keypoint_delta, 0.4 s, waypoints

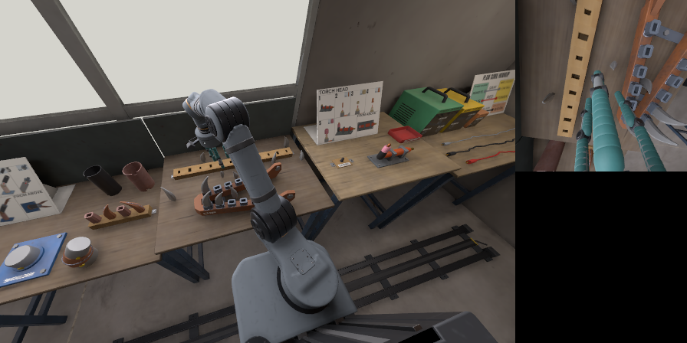R -176 599 584, 11 99 9, 96 -8 -28, 60. Base. Camera 729, 0 76 65, 100 0 0

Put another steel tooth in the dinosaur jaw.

R387498428478500462485506511 B500500500
